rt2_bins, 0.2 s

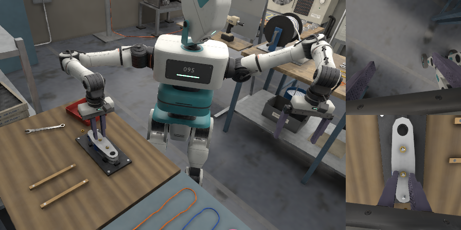R 382 -338 89, 0 0 -100, 65 -76 0, 23. L 398 429 242, 0 0 -100, 0 -100 0, 128. Base. Camera 1155 -7 845, -79 -3 -61, -11 99 9

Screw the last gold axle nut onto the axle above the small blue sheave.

0 128 128 128 128 128 213 209 128 128 128 128 128 128 0 128 128 128
